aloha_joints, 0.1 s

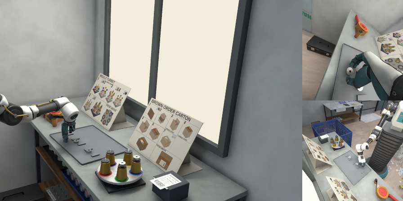R joints 31 3 60 34 -72 -61, 556 -165 28, 0 0 -100, 57 82 0, 38, tips 15 20 124, 24 73 126, 6 73 126, -10 40 66, -21 39 59. Torso joints 438. Base. Camera -552 -1465 827, 79 53 -31, 57 -82 7
[0.538, 0.046, 1.056, 0.594, -1.251, -1.071, 0.40, 0.015, 0.020, 0.124, 0.024, 0.073, 0.126, 0.006, 0.073, 0.126, -0.010, 0.040, 0.066, -0.021, 0.039, 0.059, 0.438, 0.000, 0.000, 0.000]

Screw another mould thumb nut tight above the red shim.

[0.545, 0.046, 1.015, 0.600, -1.222, -1.091, 0.40, 0.016, 0.020, 0.124, 0.024, 0.072, 0.126, 0.006, 0.073, 0.126, -0.010, 0.040, 0.066, -0.021, 0.040, 0.059, 0.438, 0.000, 0.000, 0.000]
